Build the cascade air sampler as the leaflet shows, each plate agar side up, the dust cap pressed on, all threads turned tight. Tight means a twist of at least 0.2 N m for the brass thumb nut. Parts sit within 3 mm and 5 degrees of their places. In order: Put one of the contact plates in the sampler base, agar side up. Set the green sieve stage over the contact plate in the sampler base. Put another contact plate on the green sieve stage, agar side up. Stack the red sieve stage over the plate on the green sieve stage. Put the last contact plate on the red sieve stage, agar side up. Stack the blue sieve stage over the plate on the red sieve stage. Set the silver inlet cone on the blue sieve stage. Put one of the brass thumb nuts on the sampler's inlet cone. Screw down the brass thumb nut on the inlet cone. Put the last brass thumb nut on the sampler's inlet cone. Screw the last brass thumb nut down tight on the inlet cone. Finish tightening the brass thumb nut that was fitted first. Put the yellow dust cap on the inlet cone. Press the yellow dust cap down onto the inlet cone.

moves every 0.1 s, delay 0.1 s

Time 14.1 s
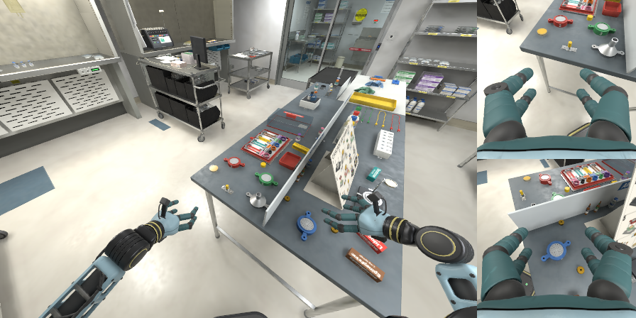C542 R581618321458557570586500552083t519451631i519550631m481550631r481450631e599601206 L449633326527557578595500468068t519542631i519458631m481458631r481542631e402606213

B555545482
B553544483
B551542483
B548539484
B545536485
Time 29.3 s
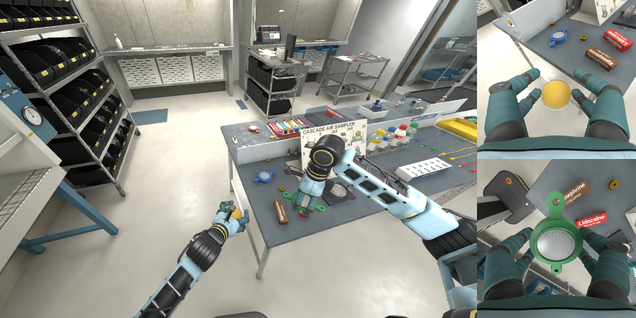C542 R555618329500600500544500590064t519459631i519540631m481540631r481459631e607581277 L497638329535551579586516452048t519532631i519468631m481468631r481533631e428621227

Ri502474495m502473495r502527495 Lr500483497 B488440531
Ri502474495m502473495r502527495 B488438532
Ri502474495m502473495r502527495 B488436533
Ri502474495m502473495r502527495 B487435534
Ri502474495m502473495r502527495 B487433534
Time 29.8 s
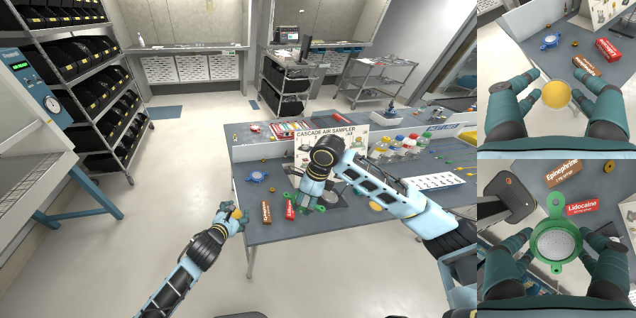C542 R555618329500600500544500590064t519459631i519540631m481540631r481459631e606581277 L497638329535551579586516452048t519532631i519468631m481467631r481532631e428621227

Ri502474495m502473495r502527495 Lm500516497 B487432535
Ri502474495m502473495r502527495 B486431536
Ri502474495m502473495r502527495 B486430537
Ri502474495m502473495r502527495 B486429537
Ri502474495m502473495r502527495 B486428537
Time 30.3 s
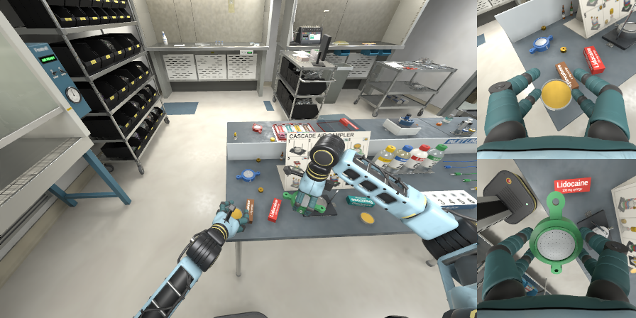C542 R555618329500600500544500590064t519459631i519540631m481540631r481459631e606581277 L497638329535551579586516452048t519532631i519468631m481467631r481532631e427621228

Ri502474495m502473495r502527495 Lr500483496 B486428537
Ri502474495m502473495r502527495 B486428537
Ri502474495m502473495r502527495 B487428537
Ri502474495m502473495r502527495 B486428537
Ri502474495m502473495r502527495 Lm500517497 B486429536
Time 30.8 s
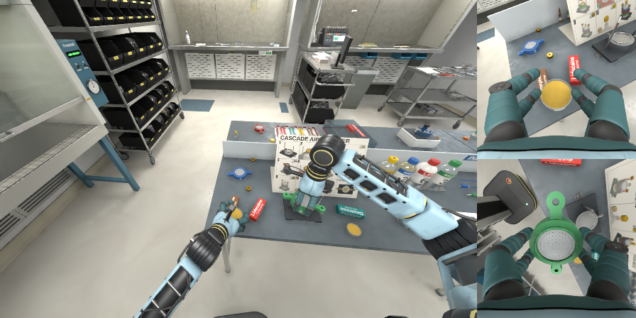C542 R555618329500600500544500590064t519459631i519540631m481540631r481459631e606581277 L497638329535551579586516452048t519532631i519468631m481467631r481532631e427621228

Ri502474495m502473495r502527495 B486431536
Ri502474495m502473495r502527495 B487432535
Ri502474495m502473495r502527495 B487433535
Ri502474495m502473495r502527495 B487434534
Ri502474495m502473495r502527495 B488436533
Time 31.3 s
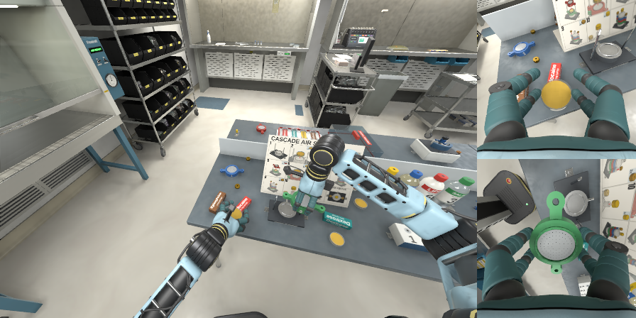C542 R555618329500600500544500590064t519459631i519540631m481540631r481459631e606581277 L497638329535551579586516452048t519532631i519468631m481467631r481532631e427621227

Ri502474495m502473495r502527495 B488437532
Ri502474495m502473495r502527495 Lm500518497 B488440531
Ri502474495m502473495r502527495 B488442530
Ri502474495m502473495r502527495 B489445529
Ri502474495m502473495r502527495 B490447527
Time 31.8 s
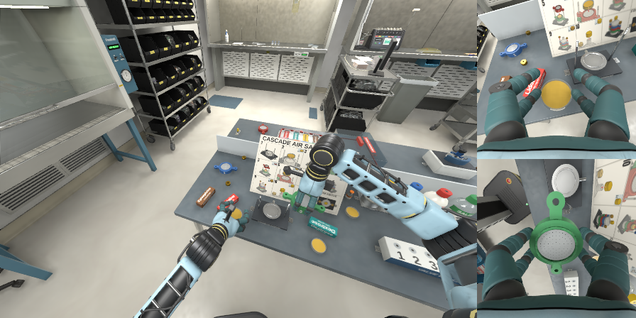C542 R555618329500600500544500590064t519459631i519540631m481540631r481459631e606581277 L497638329535551579586516452048t519532631i519468631m481467631r481532631e427621227

Ri502474495m502473495r502527495 B490450526
Ri502474495m502473495r502527495 B490453524
Ri502474495m502473495r502527495 B491457523
Ri502474495m502473495r502527495 B492460521
Ri502474495m502473495r502527495 B492463519
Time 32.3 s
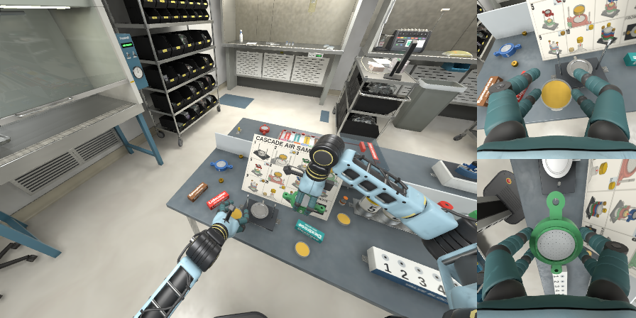C542 R555618329500600500544500590064t519459631i519540631m481540631r481459631e606581277 L497638329535551579586516452048t519532631i519468631m481467631r481532631e428621227

Ri502474495m502473495r502527495 Lm500519496 B493466517
Ri502474495m502473495r502527495 B494470515
Ri502474495m502473495r502527495 B495474514
Ri502474495m502473495r502527495 B495478512
Ri502474495m502473495r502527495 B496482510
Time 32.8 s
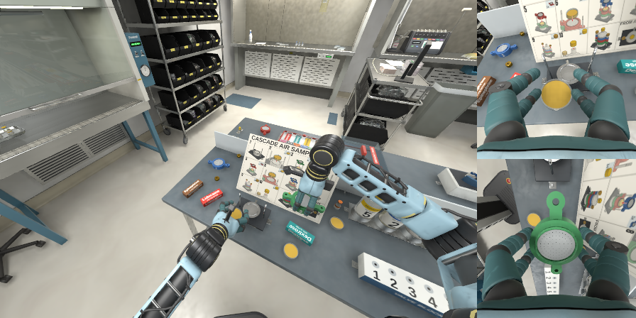C542 R555618329500600500544500590064t519459631i519540631m481540631r481459631e607581277 L497638329535551579586516452048t519532631i519468631m481467631r481532631e429621226

Ri502474495m502473495r502527495 B496486507
Ri502474495m502473495r502527495 B497489505
Ri502474495m502473495r502527495 B498493504
Ri502474495m502473495r502527495 Lr500483497
Ri502474495m502473495r502527495
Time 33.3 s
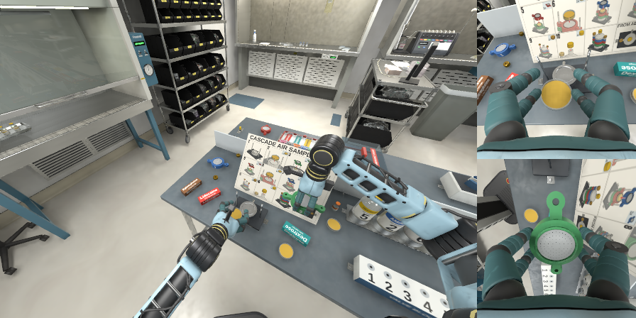C542 R555618329500600500544500590064t519459631i519540631m481540631r481459631e608581278 L497638329535551579586516452048t519532631i519468631m481467631r481532631e430621226

Ri502474495m502473495r502527495
Ri502474495m502473495r502527495
Ri502474495m502473495r502527495 Lr500482496
Ri502474495m502473495r502527495
Ri502474495m502473495r502527495
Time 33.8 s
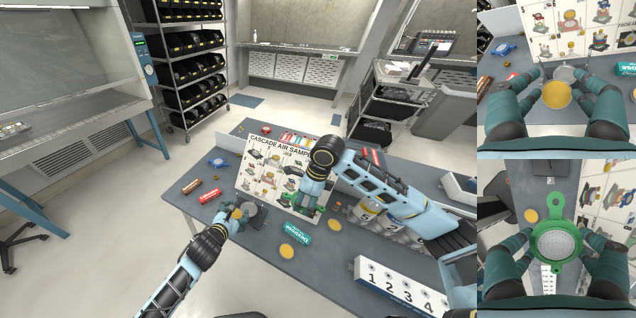C542 R555618329500600500544500590064t519459631i519540631m481540631r481459631e609581277 L497638329535551579586516452048t519532631i519468631m481468631r481533631e431621226

Ri502474495m502473495r502527495 Lm500519495
Ri502474495m502473495r502527495
Ri502474495m502473495r502527495
Ri502474495m502473495r502527495 Lr500481496
Ri502474495m502473495r502527495
Ri502474495m502473495r502527495 Lm500519496
Ri502474495m502473495r502527495 L500501499500500499500
Ri502474495m502473495r502527495 L502507498498500496500
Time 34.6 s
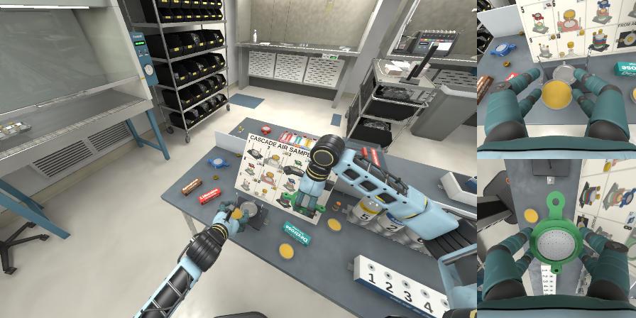C542 R555618329500600500544500590064t519459631i519540631m481540631r481459631e609581277 L497638329535551579586516452048t519532631i519468631m481468631r481533631e431621226

Ri502474495m502473495r502527495 L505515498495500492500
Ri502474495m502473495r502527495 L506519497494499489500
Ri502474495m502473495r502527495 L506519497494499489500
Ri502474495m502473495r502527495 L504513497496500492500r500480495
Ri502474495m502473495r502527495
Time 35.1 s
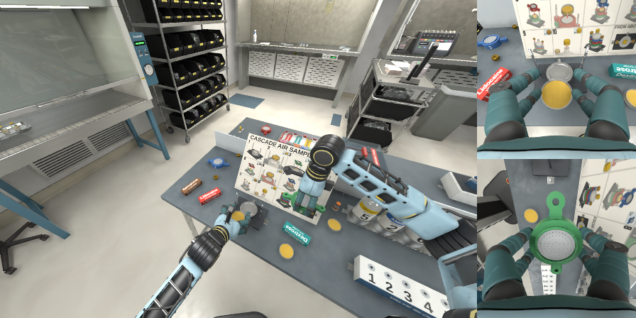C542 R555618329500600500544500590064t519459631i519540631m481540631r481459631e609581277 L499644329539551576588504452048t519532631i519468631m481468631r481533631e432621225

Ri502474495m502473495r502527495
Ri502474495m502473495r502527495
Ri502474495m502473495r502527495 Lm500519496
Ri502474495m502473496r502527496
Ri502474495m502473496r502527496
Ri502474495m502473495r502527495
Ri502473495m502473495r502528495
Ri502473494m502473495r502528495 Lr500480495
Ri502473494m502473495r502527495
Ri502474495m502473496r502527496
Ri502474495m502473495r502527495 L502500504
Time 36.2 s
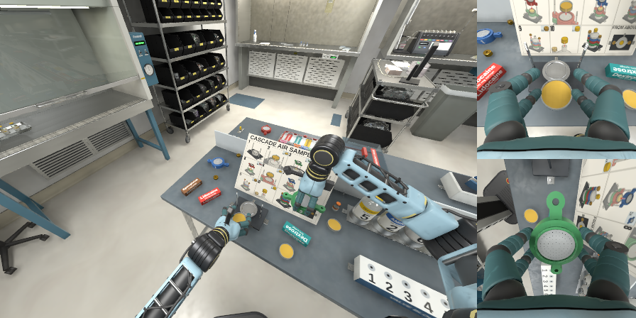C542 R555618329500600500544500590064t519459631i519540631m481540631r481459631e609581277 L500645328542551575587500452048t519532631i519468631m481468631r481532631e431621225

Ri502474495m502473495r502527495 L507501513
Ri502474495m502473495r502527495 L513503524499499500500
Ri502474495m502473495r502527495 L518506533
Ri502474495m502473495r502527495 L520511537
Ri502474495m502473495r502527495 L520517536e523496537
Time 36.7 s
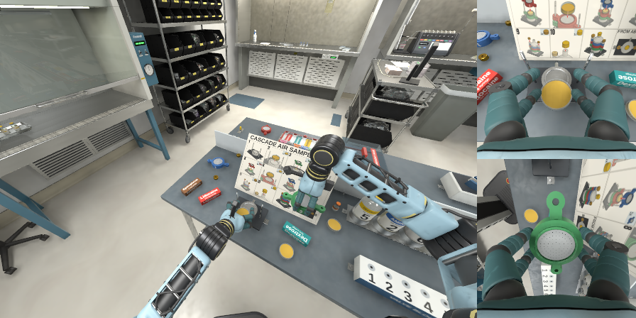C542 R555618329500600500544500590064t519459631i519540631m481540631r481459631e609581277 L504647337541552575588500452048t519532631i519468631m481468631r481532631e436622231

Ri502474495m502473495r502527495 L517520530
Ri502474495m502473495r502527495 L512521522
Ri502474495m502473495r502527495 L506518513r500479495
Ri502474495m502473495r502527495 L502514506
Ri502474495m502473495r502527495 L500509501t500507500i500492500m500511497r500487497
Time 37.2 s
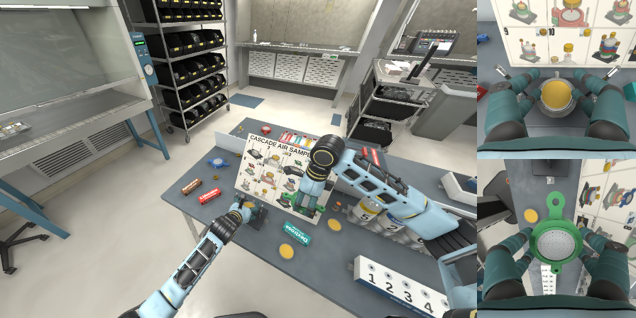C542 R555618328500600500544500590064t519459631i519540631m481540631r481459631e608581277 L510655347541552575588500452048t519532631i519468631m481468631r481532631e444620243

Ri502474495m502473495r502527495 Lm500510497r500489497
Ri502474495m502473495r502527495 Lm500509498r500490498
Ri502474495m502473495r502527495 Lm500508498r500491498
Ri502474495m502473495r502527495 Lm500507499r500493498
Ri502474495m502473495r502527495 Lm500505499r500494499
Ri502474495m502473495r502527495 Lm500504499r500495499
Ri502474495m502473495r502527495 Lm500503500r500496500
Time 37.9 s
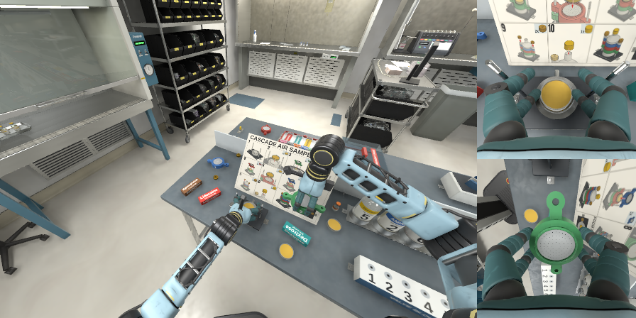C542 R555618329500600500544500590064t519459631i519540631m481540631r481459631e608581277 L510657348541552575588500452062t519539631i519461631m481466630r481534631e444620243

Ri502474495m502473495r502527495 Lm500502500r500497500
Ri502474495m502473495r502527495 Lm500501500r500498500
Ri502474495m502473495r502527495 Lm500500501r500499500
Ri502474495m502473495r502527495 Lm500499500r500501500
Ri502474495m502473495r502527495 Lm500498500
Ri502474495m502473495r502527495 Lm500497500r500502500
Ri502474495m502473495r502527495 Lm500496500r500503500
Ri502474495m502473495r502527495 Lr500504500
Ri502474495m502473495r502527495 Lm500497500
Ri502474495m502473495r502527495
Ri502474495m502473495r502527495
Ri502474495m502473495r502527495 Lr500501500
Ri502474495m502473495r502527495
Ri502474495m502473495r502527495
R497499499i502474495m502473495r502527495 L499498498
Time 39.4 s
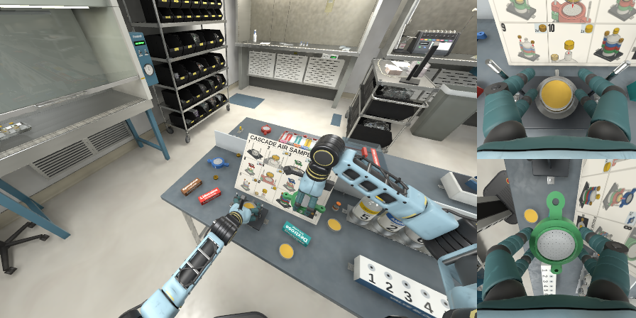C542 R555618329500600500544500590064t519459631i519540631m481540631r481459631e608581277 L510657348541552575588500452062t519539631i519461631m481461631r481539631e445620243

R489499502i502474495m502473495r502527495e494500508 L495494491
R478499507i502474495m502473495r502527495e488498517 L491488482t500503500i500497500m500497500r500503500
R463502512500501500500i502474495m502473495r502527495e478496528 L487482471500501500500
R452506517i502474495m502473495r502527495e468501533 L489479462500503500500
R444515520501502500500i502474495m502473495r502527495e459508533 L505485455500508500500
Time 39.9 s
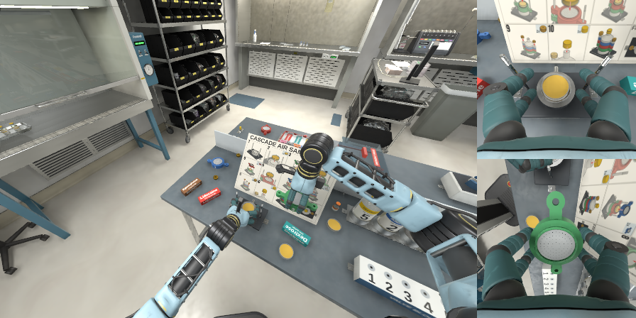C542 R547619331500600500545500589064t519459631i519540631m481540631r481459631e605581282 L508653342541552575588500452067t519541631i519459631m481459631r481541631e441621239

R441523521i502474495m502474495r502527495 L526493450500513500500
R446529519i502474495m502474495r502527495 L543500449500517500500
R454531516501501500500i502474495m502474495r502527495 L551503449501519500500e497500497
R465527511i502474495m502474495r502527495 L553505449500520500500
R474521508i502474495m502474495r502527495 L553505450500520500500
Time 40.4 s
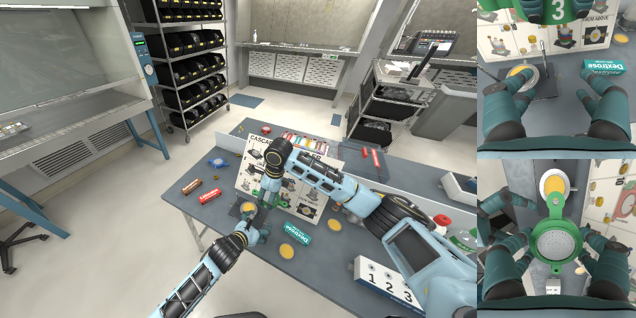C542 R526629339501600500547500588064t519459631i519540631m481540631r481459631e588585293 L521651322555552566577501436068t519542631i519458631m481458631r481541631e438622231

R484512504i502474495m502474495r502527495 L549505454500519499500
Ri502474495m502474495r502527495 L543504459500517499500
Ri502474495m502474496r502527496 L534503467500514499500
Ri502474495m502474496r502527496 L525502476500510500500
Ri502474495m502474495r502527495 L515501486500506500500
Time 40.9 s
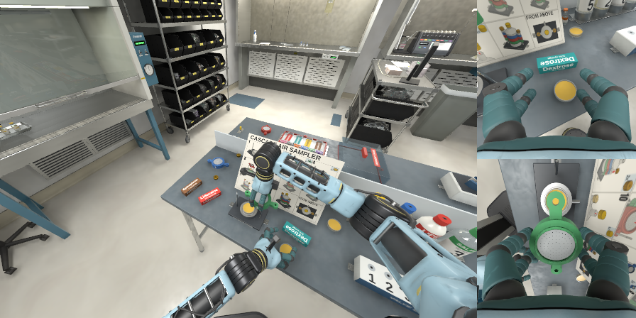C542 R521634341500600500547500588064t519459631i519540631m481540631r481459631e581588295 L540653306569552551560500420068t519542631i519458631m481458631r481541631e439622232

Ri502474495m502474495r502527495 L507500492
Rt499516498i502474495m502473495r502527495
Ri502474495m502473495r502527495
Ri502474495m502473495r502527495
Ri502474495m502474496r502527496
Ri502474495m502474496r502527496
Rt500515499i502475496m502475496r502526496
Ri502475496m502475496r502526496
Ri502475496m502475496r502526496
Rt499515499i502475496m502475496r502526496
